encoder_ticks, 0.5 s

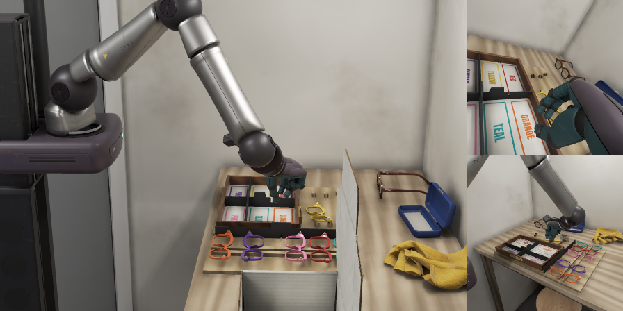R joints 22 55 -8 89 -108 -65 57, 556 -66 93, -1 34 -94, 64 72 25, 14, tips 15 32 124, 24 61 125, 6 61 125, -10 41 65, -22 39 59. Torso joints 725. Base. Camera 469 -1728 731, -1 95 -31, 100 1 -1
2296,2676,1955,3065,824,1310,2692,14,15,32,124,24,61,125,6,61,125,-10,41,65,-22,39,59,725,0,0,2048

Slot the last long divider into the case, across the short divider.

2274,2779,1917,2793,631,1174,2577,14,15,32,124,24,62,125,6,60,125,-10,40,66,-22,40,59,725,0,0,2048
